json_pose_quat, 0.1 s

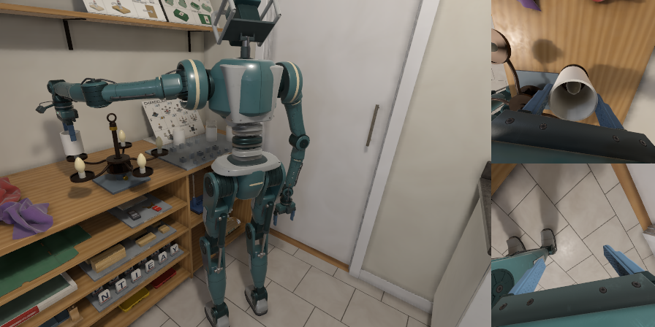R 83 -329 482, 0 0 -100, 0 -100 0, 110. L 401 663 1020, 0 -2 -100, 96 28 -1, 75. Base. Camera -949 511 1421, 80 -44 -41, -46 -89 5
{"right": {"position": [0.083, -0.329, 0.482], "rotation": [0.001, 1.000, 0.002, 0.002], "gripper": 0.110}, "left": {"position": [0.401, 0.663, 1.020], "rotation": [0.004, 0.599, 0.801, -0.007], "gripper": 0.075}, "base": [0.000, 0.000, 0.000]}

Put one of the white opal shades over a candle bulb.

{"left": {"position": [0.402, 0.662, 1.008], "rotation": [0.005, 0.599, 0.801, -0.006], "gripper": 0.066}}
